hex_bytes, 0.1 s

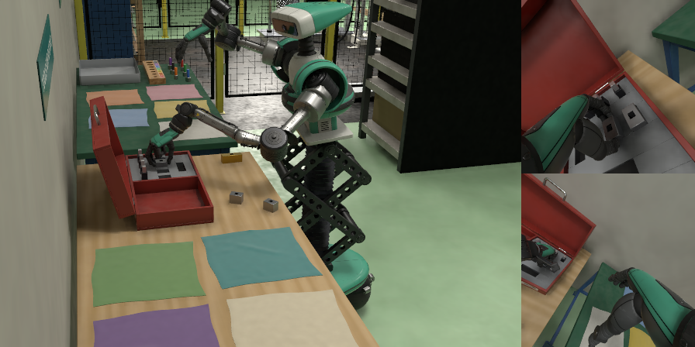R -238 576 2330, 0 100 0, -98 0 -19, 96, tips 15 -12 123, 21 106 124, 4 106 125, -13 107 122, -28 104 102. L -340 888 2063, -1 100 1, 96 0 28, 37, tips 15 -21 124, 25 -72 126, 6 -73 126, -10 -43 56, -22 -41 51. Base. Camera 951, 1 41 91, 100 -2 0

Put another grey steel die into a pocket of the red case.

8008008008008008000008008008008008008008008008008008008008008008007FC800818800800800C55800800800800800800800800800800800800800800800800800800
